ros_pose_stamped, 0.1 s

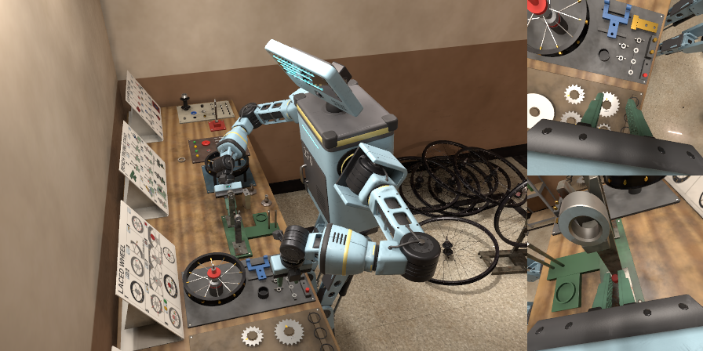R 387 -99 50, 0 74 -67, 100 -1 -1, 12. L 305 402 177, 0 -23 -97, -100 1 0, 40. Base. Camera 572 1213 1166, -19 -79 -58, -97 24 -1
right_pose: {position: {x: 0.3868, y: -0.0988, z: 0.0501}, orientation: {x: -0.649, y: -0.644, z: -0.286, w: 0.288}}
right_gripper: {position: 0.0117}
left_pose: {position: {x: 0.3046, y: 0.4020, z: 0.1774}, orientation: {x: 0.699, y: -0.706, z: 0.084, w: 0.082}}
left_gripper: {position: 0.0399}
base: {forward: 0.0000, left: 0.0000, turn_left: 0.000}

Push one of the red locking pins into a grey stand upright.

right_pose: {position: {x: 0.3889, y: -0.0997, z: 0.0460}, orientation: {x: -0.648, y: -0.642, z: -0.288, w: 0.292}}
right_gripper: {position: 0.0000}
